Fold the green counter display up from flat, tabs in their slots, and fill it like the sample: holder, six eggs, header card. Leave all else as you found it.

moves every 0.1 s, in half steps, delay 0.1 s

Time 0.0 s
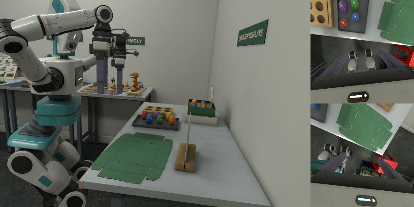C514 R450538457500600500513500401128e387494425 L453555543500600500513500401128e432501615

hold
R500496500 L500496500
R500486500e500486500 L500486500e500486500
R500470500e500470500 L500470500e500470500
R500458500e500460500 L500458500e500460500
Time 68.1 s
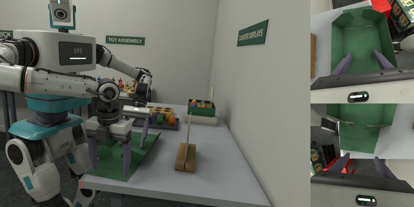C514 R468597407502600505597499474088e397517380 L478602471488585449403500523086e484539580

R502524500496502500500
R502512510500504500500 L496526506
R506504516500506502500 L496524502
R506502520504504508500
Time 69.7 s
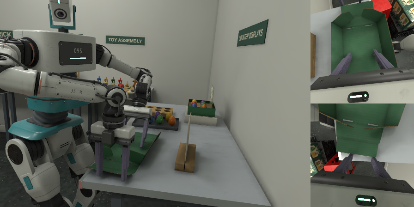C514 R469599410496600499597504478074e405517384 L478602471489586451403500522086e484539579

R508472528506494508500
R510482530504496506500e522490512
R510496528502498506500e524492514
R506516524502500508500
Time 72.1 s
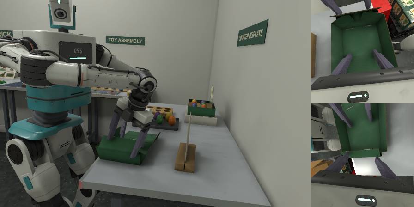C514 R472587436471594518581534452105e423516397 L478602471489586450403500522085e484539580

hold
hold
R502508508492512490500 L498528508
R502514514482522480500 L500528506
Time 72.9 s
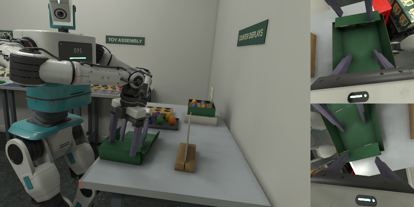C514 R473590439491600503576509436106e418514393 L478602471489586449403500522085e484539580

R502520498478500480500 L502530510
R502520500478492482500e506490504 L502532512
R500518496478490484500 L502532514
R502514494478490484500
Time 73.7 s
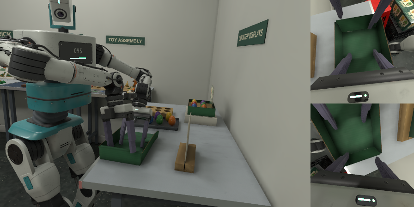C514 R473593440522595478581470450106e418511392 L478602471488585448403500522085e484539581

R502500490494468498500
R502502488496470504500 L504534518
R502502486496482506500
hold
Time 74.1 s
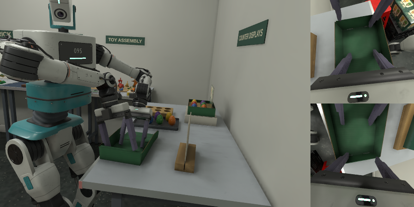C514 R473593441529594484589467468106e415511390 L478602471488584448403500522085e483539581

hold
hold
hold
R500508482494496508500
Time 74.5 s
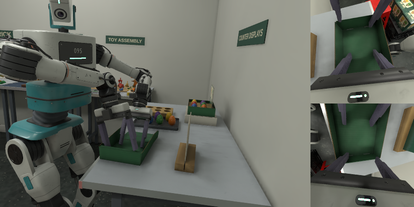C514 R473593441528595484589468468106e415511390 L478602471488584448403500522085e483539581

R500516484496496514500 L502534516
R500522484498498516500
R498528484498498516500
R498534484498498516500 L502534516
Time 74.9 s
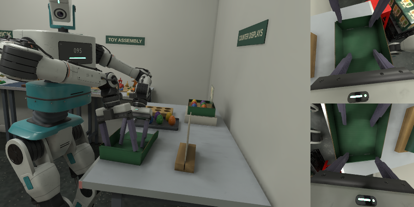C514 R473593441524596485590472467105e416511391 L478602471488584448402500522085e483539581

R498536484498498516500
R498534484500498516500
hold
hold
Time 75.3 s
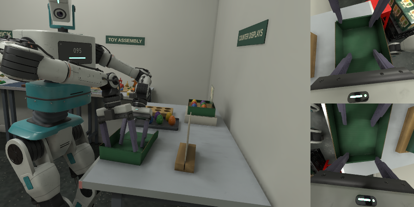C514 R473594441523596485591473468105e417511391 L478602471488584448402500522085e483539581

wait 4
R498510488504500512500 L502534514
R500490492506500512481 L502532512
R502478502510500518500 L500530510
R504474516516496520500e510484508 L500528508
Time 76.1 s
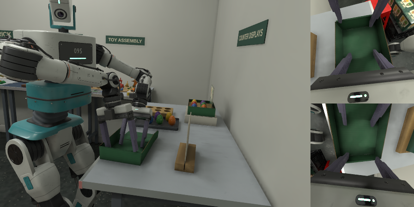C514 R473592441520597488591477466106e416510390 L478602471488585448402500522085e484539581

R506492526524492514500 L502516510
R506512528530492504500 L504500514508502498460
R504520528532492498500 L512474520516502496460
R504518530534492496500 L520446518522502494460
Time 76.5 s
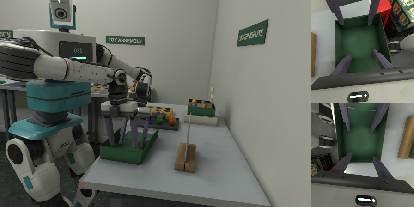C514 R474592447512599508594491468086e413513388 L479601473489587453403500522086e485536580

R502516530534494498500 L528434518528504494500
R502518528534494498500 L536436520530502494500
R504518528534492498500 L552454528528502492460
R504518526532492498500 L566476536528502492460e514458472
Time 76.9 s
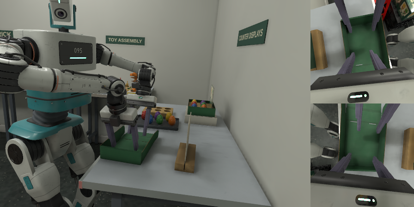C514 R474595453513593534596497472086e406521385 L486587478493596472403500524045e490526571

R502526520522496498500 L576494540526500494460e510466478
R500534512514498498500 L582502540524500494464e506476480
R500532504 L586504542524500494500e506476472
R498524498 L578502540524500494500e504480472
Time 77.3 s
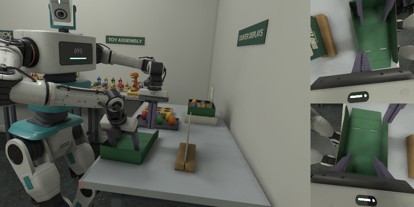C514 R475601457512587548597500475086e404527386 L503585487497600491403499525000e492519566

R496522496 L548502526514500494500
R496528494
R494530494
hold
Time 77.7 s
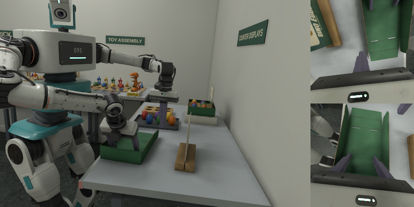C514 R475602457513586550597500475086e404527386 L511585491500600499403500525000e492518564

hold
hold
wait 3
L504502496
L506504496
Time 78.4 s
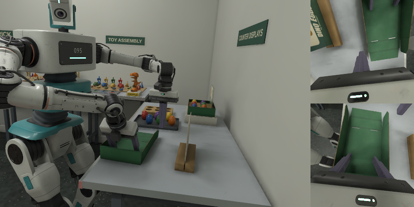C514 R475602457513586550597500475086e404528385 L511585491500600499403500525000e492518564

hold
hold
hold
R494528494 L502524504502498500500
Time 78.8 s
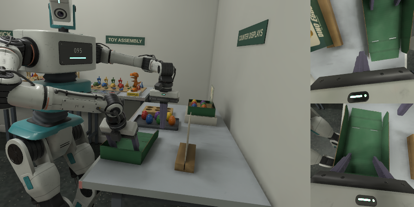C514 R475602457513586550597500475086e404528385 L512586491500600499403500525000e492518564

R492528494 L504546508
L504554508500496502500
L500550512
L474532522500498500500
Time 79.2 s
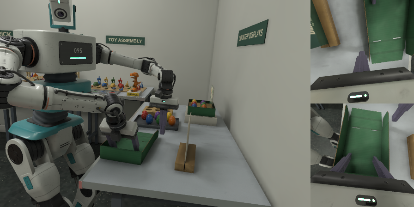C514 R475602457513586550597500475086e404528385 L512595493500600500403500522000e492522564

L448510526
L432502510
L428502486
L440502460e502502468
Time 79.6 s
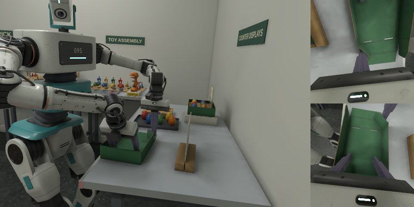C514 R475602457513586550597500475086e404528385 L498597495500600500402500522000e490525570

L458502440e504498442
L484500432
L504500434
L520498446
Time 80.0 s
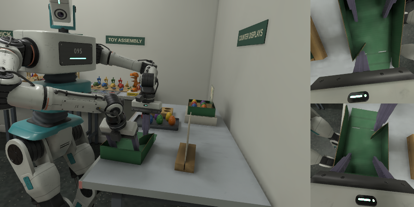C514 R475602457513585550597500475086e404528385 L493597483500600500402500522000e491525560

L528496460
L524496478
L514496492
L498486510
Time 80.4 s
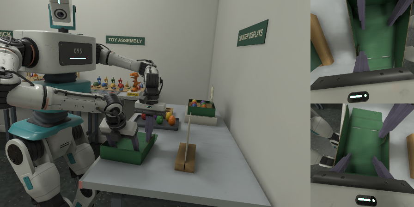C514 R475602457513586550597500475086e403528385 L497597477499600501403499522000e490524551

L484470528
L476456546
L472452556
L448470556
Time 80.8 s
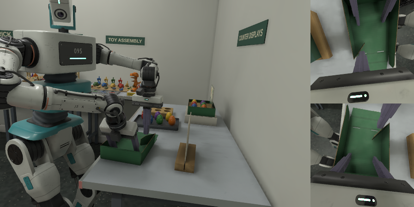C514 R475602457513586550597500475086e403528385 L493589484500600500402500522000e491522557

L424490552
L414500550e498500538
L412500550
L410500552
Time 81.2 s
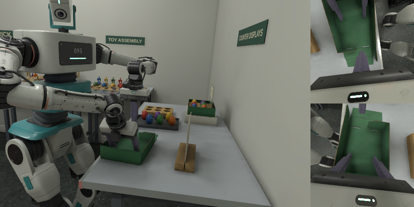C514 R475602457513586550597500475086e403528385 L474586497501600499402501522000e491521570

L414504550
L436520536
L460536522
L480552510
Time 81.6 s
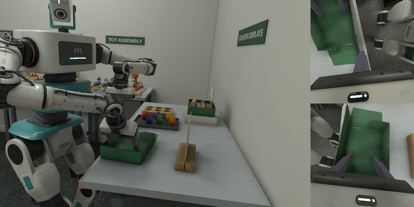C514 R475602457513586550597500475086e403528385 L459590505500600500402501522000e490525574

L500558504
L532538502
L562512498
L570500478
